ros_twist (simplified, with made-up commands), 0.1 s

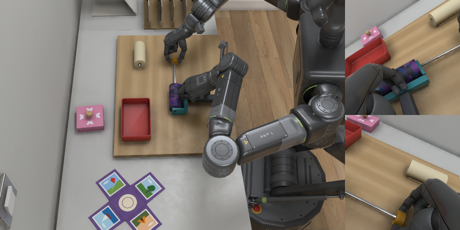R 527 -105 43, -9 27 -96, 99 16 -5, 10, tips 16 30 124, 15 65 125, 7 44 63, -10 42 57, -22 41 52. L 430 64 64, -1 -17 -99, -98 -19 4, 53, tips 13 -10 124, 24 -78 125, 7 -77 122, -10 -41 62, -22 -40 56. Camera 426 935 1160, 5 -57 -82, -99 -15 4

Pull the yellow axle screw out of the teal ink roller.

right_twist: {linear: {x: 0.000, y: 0.000, z: 0.000}, angular: {x: 0.00, y: 0.00, z: 0.00}}
right_gripper: {position: 0.000}
right_thumb: {thumb_x: 0.000, thumb_y: 0.000, thumb_z: 0.000}
right_index: {index_x: 0.000, index_y: 0.000, index_z: 0.000}
right_middle: {middle_x: 0.000, middle_y: 0.000, middle_z: 0.000}
right_ring: {ring_x: 0.001, ring_y: 0.016, ring_z: -0.011}
right_little: {little_x: -0.006, little_y: 0.017, little_z: -0.016}
left_twist: {linear: {x: 0.000, y: 0.000, z: 0.000}, angular: {x: 0.00, y: 0.00, z: 0.00}}
left_gripper: {position: 0.038}
left_thumb: {thumb_x: 0.000, thumb_y: 0.000, thumb_z: 0.000}
left_index: {index_x: 0.000, index_y: 0.000, index_z: 0.000}
left_middle: {middle_x: 0.000, middle_y: 0.000, middle_z: 0.000}
left_ring: {ring_x: 0.000, ring_y: 0.000, ring_z: 0.000}
left_little: {little_x: 0.000, little_y: 0.000, little_z: 0.000}
